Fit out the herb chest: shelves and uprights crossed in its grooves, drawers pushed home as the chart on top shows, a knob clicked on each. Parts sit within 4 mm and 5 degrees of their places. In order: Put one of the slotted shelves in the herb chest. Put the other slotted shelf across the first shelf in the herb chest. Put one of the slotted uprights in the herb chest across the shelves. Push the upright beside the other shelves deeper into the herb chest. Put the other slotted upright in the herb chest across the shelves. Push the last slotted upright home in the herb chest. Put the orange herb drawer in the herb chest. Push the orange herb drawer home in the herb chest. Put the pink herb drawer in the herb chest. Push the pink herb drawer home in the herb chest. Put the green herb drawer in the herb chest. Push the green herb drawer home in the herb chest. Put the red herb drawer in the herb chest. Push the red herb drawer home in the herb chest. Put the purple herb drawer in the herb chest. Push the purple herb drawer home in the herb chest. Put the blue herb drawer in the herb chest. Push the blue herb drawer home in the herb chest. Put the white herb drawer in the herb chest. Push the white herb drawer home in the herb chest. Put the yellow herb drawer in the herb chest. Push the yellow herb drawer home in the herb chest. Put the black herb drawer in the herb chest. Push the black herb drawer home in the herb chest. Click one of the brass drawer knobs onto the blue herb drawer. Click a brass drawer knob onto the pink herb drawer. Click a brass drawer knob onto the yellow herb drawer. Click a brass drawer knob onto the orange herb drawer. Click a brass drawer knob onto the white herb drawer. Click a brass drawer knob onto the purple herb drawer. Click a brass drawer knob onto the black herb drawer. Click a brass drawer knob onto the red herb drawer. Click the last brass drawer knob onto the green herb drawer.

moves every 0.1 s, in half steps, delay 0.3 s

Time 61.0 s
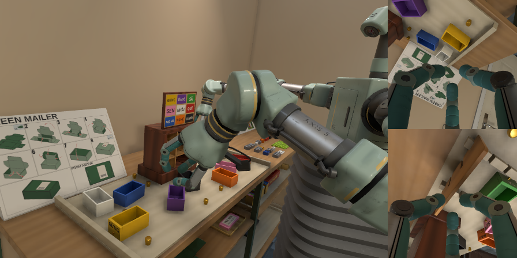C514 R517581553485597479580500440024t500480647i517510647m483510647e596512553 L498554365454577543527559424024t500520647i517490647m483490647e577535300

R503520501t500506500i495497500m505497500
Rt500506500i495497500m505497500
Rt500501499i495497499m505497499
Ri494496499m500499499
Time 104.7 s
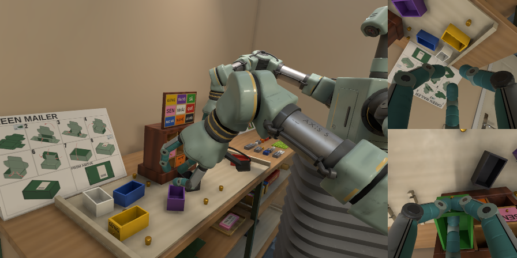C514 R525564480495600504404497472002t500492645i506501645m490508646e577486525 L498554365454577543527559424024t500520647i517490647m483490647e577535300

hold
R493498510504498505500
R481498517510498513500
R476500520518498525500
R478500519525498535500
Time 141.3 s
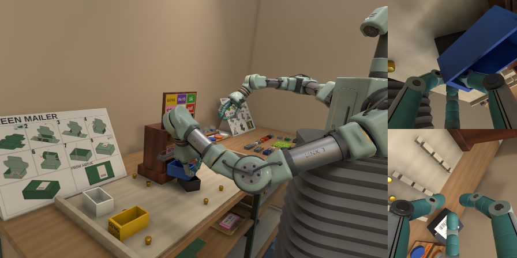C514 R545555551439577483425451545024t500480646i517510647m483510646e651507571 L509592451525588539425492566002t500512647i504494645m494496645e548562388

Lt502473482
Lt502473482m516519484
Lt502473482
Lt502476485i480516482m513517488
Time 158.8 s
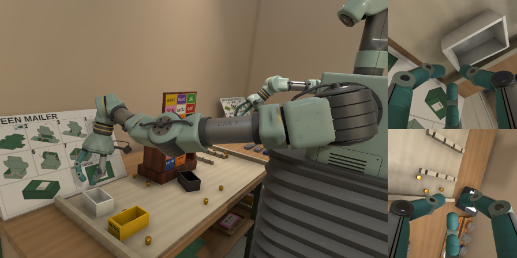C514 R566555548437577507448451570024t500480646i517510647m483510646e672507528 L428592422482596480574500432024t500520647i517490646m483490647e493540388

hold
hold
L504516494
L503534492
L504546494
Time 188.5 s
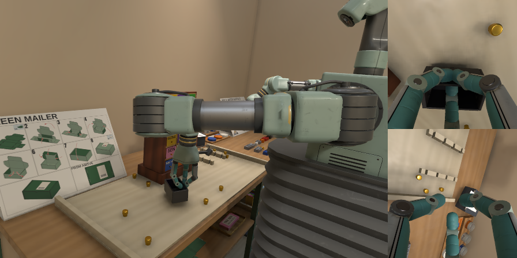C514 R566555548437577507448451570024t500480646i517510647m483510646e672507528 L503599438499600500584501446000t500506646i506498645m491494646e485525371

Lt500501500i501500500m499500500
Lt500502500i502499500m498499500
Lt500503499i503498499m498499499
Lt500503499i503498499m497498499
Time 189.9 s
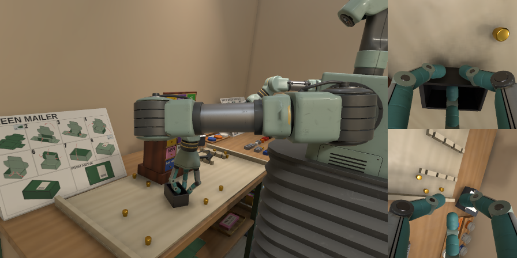C514 R566555548437577507448451570024t500480646i517510647m483510646e672507528 L503603437497600500586503449024t500520646i517490646m483490646e485528371

L483438510499526498500
L465450520498550496500
L451458527498572496500
L447468528498576496500
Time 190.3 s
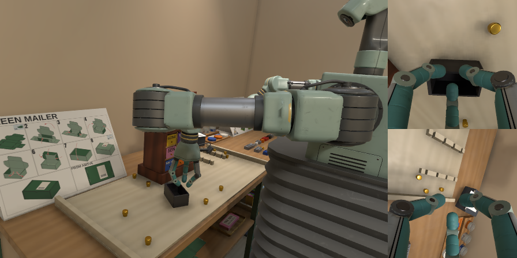C514 R566555548437577507448451570024t500480646i517510647m483510646e672507528 L502595438497600500584503445024t500520646i517490646m483490646e485523371

L454478525500566496500
L470502516501544497500
L484522507499526498500
L494524501500512500500
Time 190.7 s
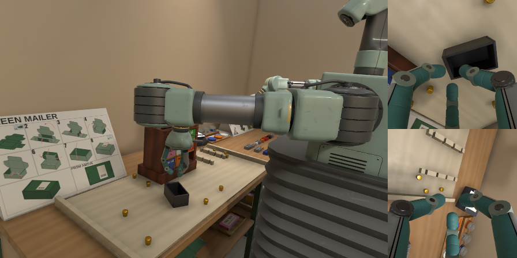C514 R566555548437577507448451570024t500480646i517510647m483510646e672507528 L494588443499600500557500418024t500520646i517490646m483490646e485520373

L499514498
hold
hold
hold
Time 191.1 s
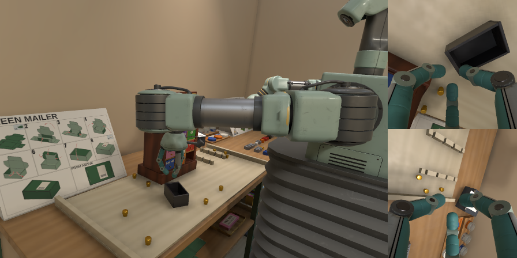C514 R566555548437577507448451570024t500480646i517510647m483510646e672507528 L491591445501600500543499410024t500520646i517490646m483490646e485524375

L501516497
L501534497
L501546497e507542506
L501544497t500496500i497501500m502502500
L501538497i496502500m503502500
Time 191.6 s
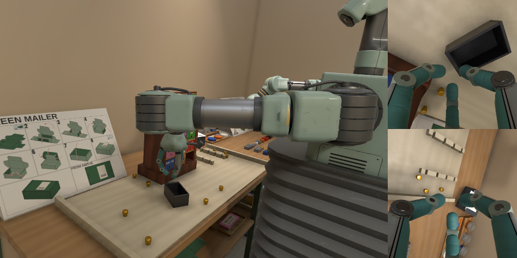C514 R566555548437577507448451570024t500480646i517510647m483510646e672507528 L491592445500600500543500410024t500520646i517490646m483490646e485524374

L501530497t500496500
L501520497t500496500i496502500m503502500
Lt500496500i496502500m503502500
Lt500496500i496502500m503502500
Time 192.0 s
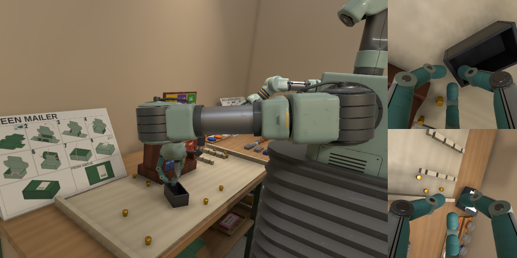C514 R566555548437577507448451570024t500480646i517510647m483510646e672507528 L491600445501600500543500410019t500517646i515491646m484491646e486531375

Lt500501500i496503500m501501500
Li496503500m499499500
Li495504500
Li495504499
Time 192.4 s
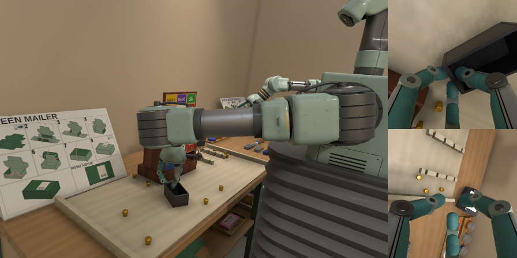C514 R566555548437577507448451570024t500480646i517510647m483510646e672507528 L491602445500600500543500410012t500513647i511493647m487493646e487532375

Lt500494497i494504496m506504497
Lt500484492i485510488m517510490
Lt500477487i477515480m525515482
L501484497t500477486i478516480m522514483
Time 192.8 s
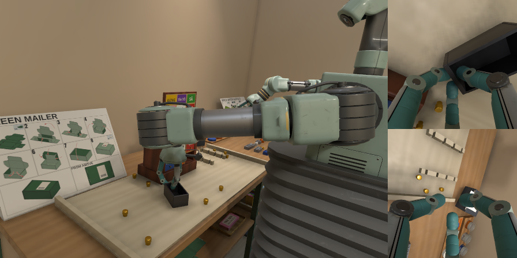C514 R566555548437577507448451570024t500480646i517510647m483510646e672507528 L491602445500600500543500410011t500516647i507495647m487492646e487533375

L501460497t500478487m522514483
L507444501501510502500i479517481
L518444505501528502500
L537458514501556502500
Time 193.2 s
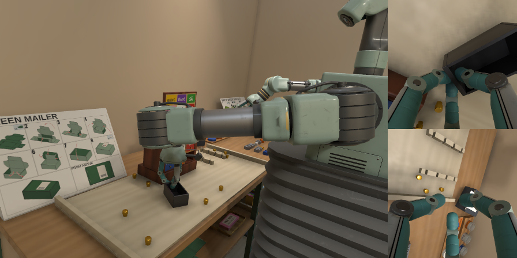C514 R566555548437577507448451570024t500480646i517510647m483510646e672507528 L491602445500600500543500410002t500512646i504495645m493495643e487532375

L555474524501584502500
L570486530501606502500
L580490532499616503500e518526549
L587490531499620503500
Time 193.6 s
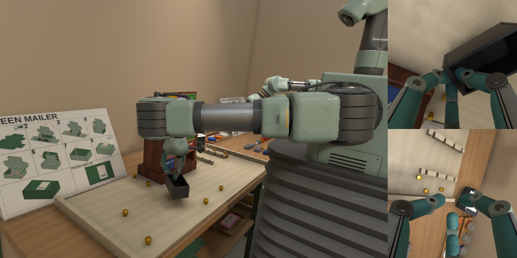C514 R566555548437577507448451570024t500480646i517510647m483510646e672507528 L494594446500600501530501405002t500512646i504495645m493495643e486527376

L588490530499620503500i480518481m521513483
L586490529499622503500
L582492531499622503500
L577490535499622503500e534532559
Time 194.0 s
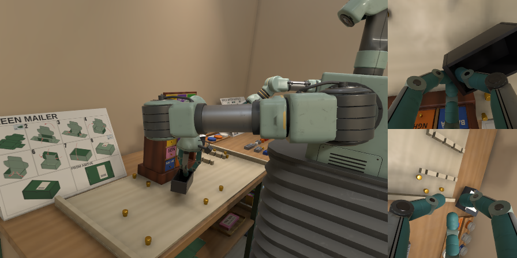C514 R566555548437578507448451570024t500480646i517510647m483510646e672507528 L506592451499600501466500406002t500512646i504495645m493495643e489530383

L572492542499622503500
L560492550499622503500
L546490558497622503500
L535490563497616503500t499478486i481519481
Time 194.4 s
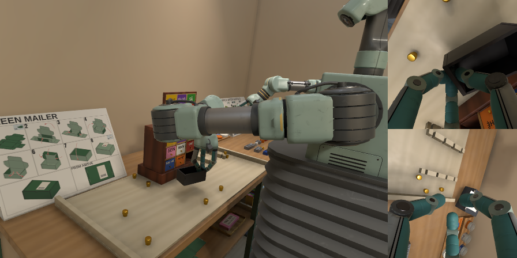C514 R566555548437577507448451570024t500480646i517510647m483510646e672507528 L521591457498600501412499452002t500512646i504495645m493495643e493534392

L524490562499606503500e550528561
L510494555499582503500t500479487i477516479
L490498546501556502500
L482500532501530502500
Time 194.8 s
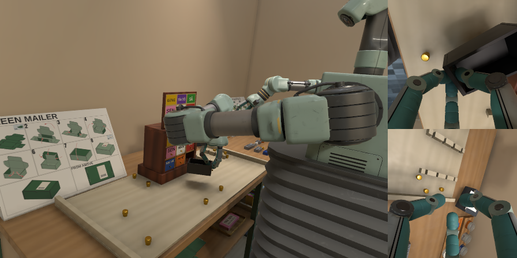C514 R566555548437577507448451570024t500480646i517510647m483510646e672507528 L530590467498600501402497522002t500512646i504495645m494495643e500538403

L485500516
hold
hold
hold
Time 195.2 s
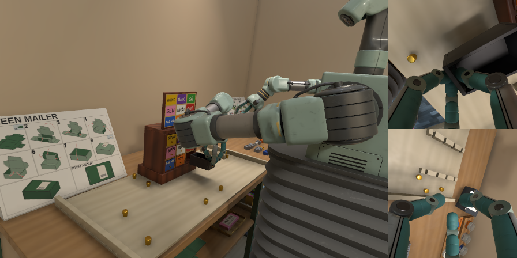C514 R566555548437577507448451570024t500480646i517510647m483510646e672506528 L529590476497600502418497558002t500512645i504495645m493495643e506542410

hold
L497498499500502500500
L493498503498504501500
L491498504
L490498507499502503500
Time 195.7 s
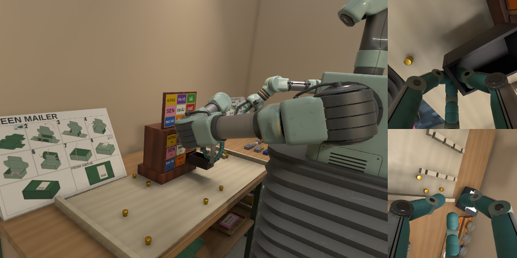C514 R566555548437577507448451570024t500480646i517510647m483510646e672506528 L529590477497600502419497559002t500512645i504495645m493495643e507542410

L489498505
L489496505
L489496505
L489496505
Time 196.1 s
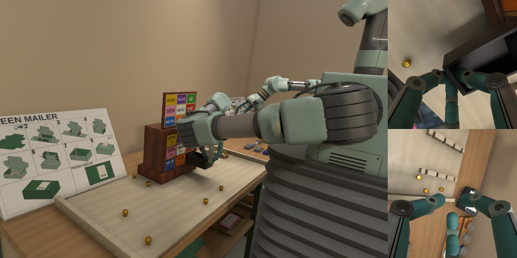C514 R566555548437577507448451570024t500480646i517510647m483510646e672506528 L527590478497600501421497561002t500512645i504495645m493495643e507542411

L489498505
L491498504
L495496502
hold
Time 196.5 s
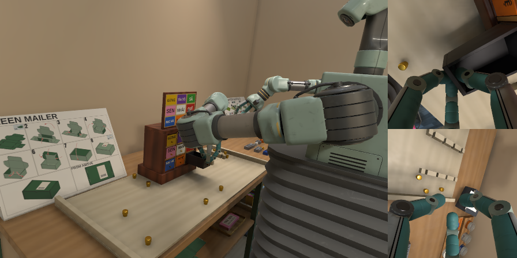C514 R566555548437577507448451570024t500480646i517510647m483510646e672506528 L525590480496600501421496561002t500512645i504495645m493495643e508542412

L499496498
hold
hold
L491498504505500506500
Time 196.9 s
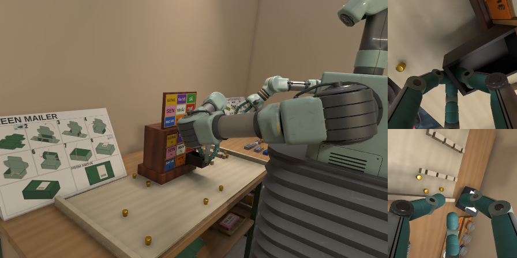C514 R566555548437577507448451570024t500480646i517510647m483510646e672506528 L524590481496600501421496561002t500512645i504495645m493495643e508541412

L482500513509500516500
L476500515519498527500
L478500514525498535500e505530491
L479500512529500540500
L479500512530500541500t500478487
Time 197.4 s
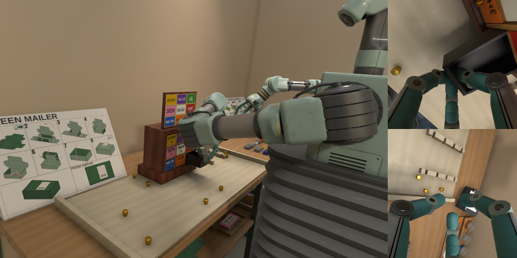C514 R566555548437577507448451570024t500480646i517510647m483510646e672506528 L522590482491600504421491560002t500512646i504495645m493495643e508542412

L481498511529500540500
L483498510526500534500t500482490i482513486m516510488
L490496507517500523500t500493497i494505496m506504497
Lt500499499i501500500m500499500
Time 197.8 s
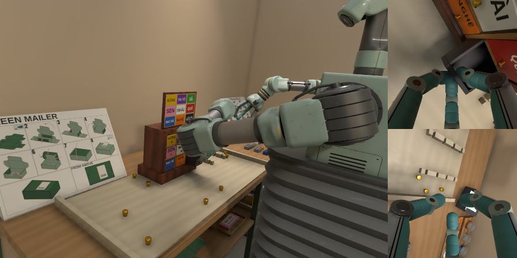C514 R566555548437577507448451570024t500480646i517510647m483510646e672507528 L517591485470593519426464556003t500514647i503495645m493495643e508547410

Lt500500498i502499500m498499500
Lt500501498i503498500m498498500
Lt500502499i503498500m498499500
hold
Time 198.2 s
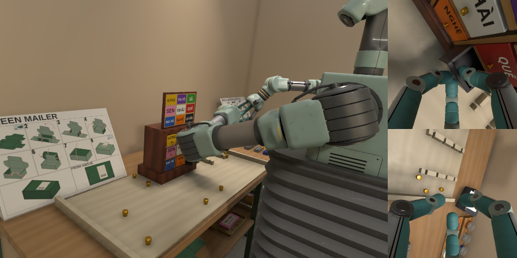C514 R566555548437577507448451570024t500480646i517510647m483510646e672507528 L515591487459587527431450552007t500517648i505494645m492494644e509550408

Lm499500500
L502496495i501500500
L504480494503500501500i503499500m499500500
L507464492504500505500t500499500i505499501m498499501
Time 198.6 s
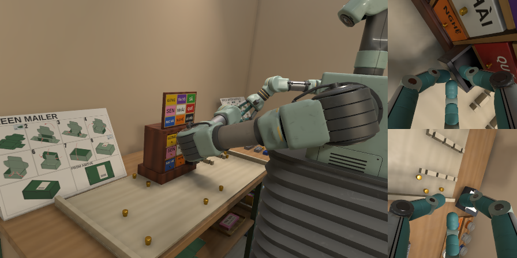C514 R566555548437577507448451570024t500480646i517510647m483510646e672507528 L515591487458587528431450552013t500519647i508492645m490493644e509550408

L518464485515500518500m498499501
L527480477526500532500i504499501m497499502
L531500473535500543500i503500501m497499502
L530516475539500548500i503500500m497499501
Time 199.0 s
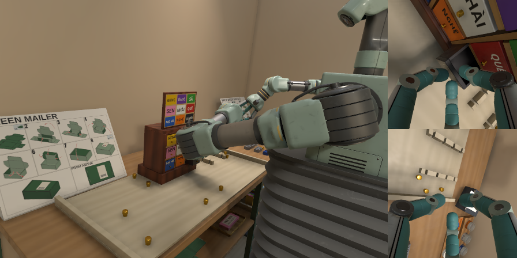C514 R566555548437577507448451570024t500480646i517510647m483510646e672507528 L516587487457585529432448552015t500519647i511491646m489492644e508549408

L519536485540500550500i502500500
L508552494539502548500m498499500
L494550505530502537500
L480534514520502526500i501500500
